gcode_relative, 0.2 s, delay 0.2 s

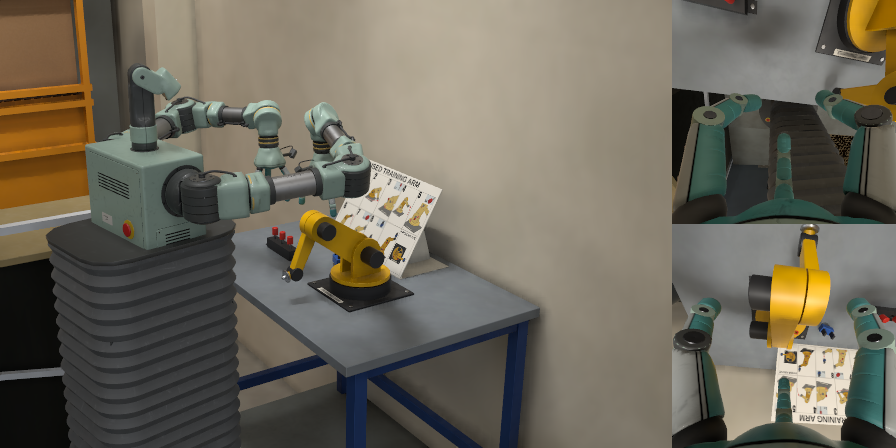R 525 -119 294, 9 -3 -100, 55 83 3, 142, tips 0 -82 147, 71 41 147, -71 41 147. L 499 105 262, -2 -8 -100, 50 -86 6, 66, tips 0 48 147, 32 -19 147, -32 -19 147. Base. Camera -1034 -1835 1059, 64 69 -34, 74 -68 1

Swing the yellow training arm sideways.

T1 G91 G1 X-2.4 Y-15.9 Z-3.0 A-0.8 B-0.5 C4.1 S142.1
T2 G91 G1 X9.4 Y5.8 Z-8.4 A-0.8 B0.4 C5.9 S43.7
T2 M100 (thumb) 0.0 -3.5 0.0
T2 M100 (index) -3.1 2.2 -0.5
T2 M100 (middle) 3.2 2.2 -0.5
